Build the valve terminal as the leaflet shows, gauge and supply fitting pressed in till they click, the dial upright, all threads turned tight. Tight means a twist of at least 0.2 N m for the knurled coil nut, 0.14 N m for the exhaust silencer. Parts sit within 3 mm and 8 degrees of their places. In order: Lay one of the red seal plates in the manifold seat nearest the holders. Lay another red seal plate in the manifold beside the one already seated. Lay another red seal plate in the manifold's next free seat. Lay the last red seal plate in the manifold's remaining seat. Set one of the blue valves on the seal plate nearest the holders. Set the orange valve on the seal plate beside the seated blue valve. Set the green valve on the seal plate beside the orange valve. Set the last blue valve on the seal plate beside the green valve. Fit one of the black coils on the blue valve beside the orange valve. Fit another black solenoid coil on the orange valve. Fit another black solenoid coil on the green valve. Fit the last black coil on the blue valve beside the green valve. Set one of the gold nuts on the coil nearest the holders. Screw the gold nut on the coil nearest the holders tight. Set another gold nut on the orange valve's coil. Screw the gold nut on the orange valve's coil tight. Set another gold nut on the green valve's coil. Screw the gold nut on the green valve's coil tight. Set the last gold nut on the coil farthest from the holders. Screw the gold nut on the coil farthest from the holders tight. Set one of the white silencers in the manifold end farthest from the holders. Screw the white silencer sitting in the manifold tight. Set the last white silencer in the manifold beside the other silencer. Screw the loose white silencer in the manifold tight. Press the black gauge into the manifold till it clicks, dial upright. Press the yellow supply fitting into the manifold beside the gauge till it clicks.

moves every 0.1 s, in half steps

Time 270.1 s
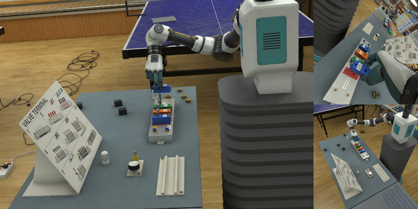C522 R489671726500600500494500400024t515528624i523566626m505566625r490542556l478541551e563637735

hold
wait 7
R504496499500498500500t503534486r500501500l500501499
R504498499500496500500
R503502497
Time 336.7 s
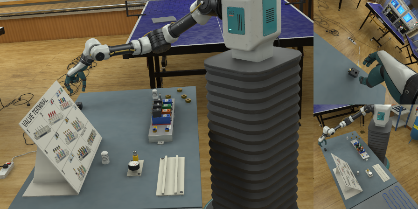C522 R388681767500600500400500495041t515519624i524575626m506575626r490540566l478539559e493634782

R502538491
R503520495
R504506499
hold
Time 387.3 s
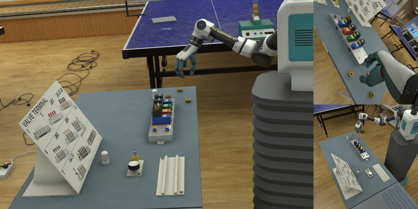C522 R521671757500600500411500455033t515522624i524571625m506571625r490540566l478539560e605643728

hold
hold
hold
hold
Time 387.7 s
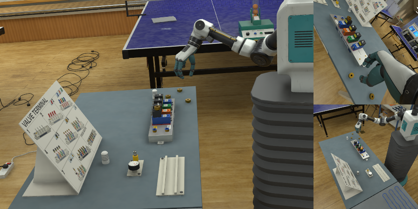C522 R521671757500600500411500455033t515522624i524571625m506571625r490540566l478539560e605642727

hold
hold
hold
hold
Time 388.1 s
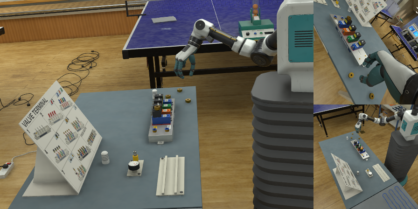C522 R521671757500600500411500455033t515522624i524571625m506571625r490540566l478539560e605642727

R501508498t500497500i500503500m500503500
R501526498
R501550498
R503568495
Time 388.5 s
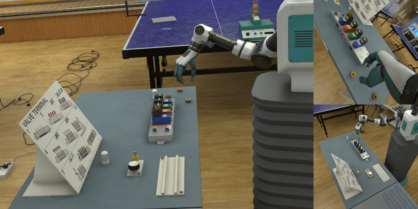C522 R521679757500600500411500455039t515520624i524574625m506574625r490540566l478539560e605644726

R502572493
R501562496
R501544496
R501526498
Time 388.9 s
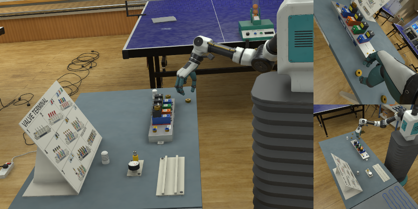C522 R521691756500600500411500455039t515520624i524574625m506574625r490540566l478539560e604648722

R501510498
hold
hold
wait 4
R501502498
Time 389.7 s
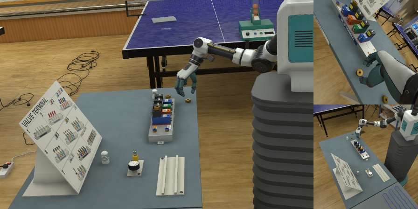C522 R521693756500600500411500455039t515520624i524574625m506574625r490540566l478539560e604648721

R501510498
R501520498
R502526499
R500528500
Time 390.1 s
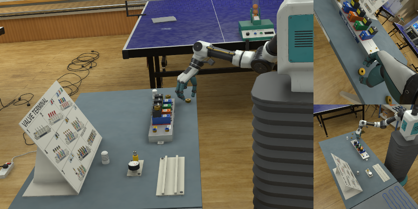C522 R521698756500600500411500455039t515520624i524574625m506574625r490540566l478539560e603649720

R499524498
R501516498
R501508498
hold
